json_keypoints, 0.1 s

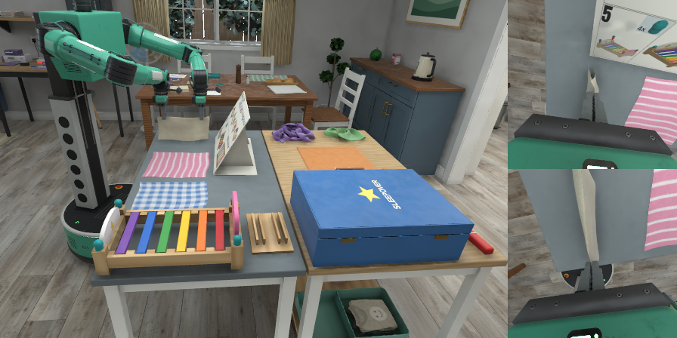R 420 -3 126, 0 0 -100, 32 -95 0, 2. L 607 51 127, 0 1 -100, 32 -95 0, 2. Base. Camera 1206 -1471 688, -18 87 -47, 97 22 4
{"right": {"points": [419.8, -2.9, 246.5, 416.5, 7.8, 126.5, 423.5, -13.1, 126.4]}, "left": {"points": [606.1, 50.8, 247.4, 610.1, 41.0, 127.3, 603.2, 61.9, 127.4]}, "base": [0.0, 0.0, 0.000]}

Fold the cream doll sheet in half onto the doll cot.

{"right": {"points": [419.8, -3.2, 271.7, 416.2, 7.9, 151.7, 423.5, -14.1, 151.7]}, "left": {"points": [606.6, 51.1, 272.4, 610.6, 40.4, 152.3, 603.0, 63.2, 152.4]}}
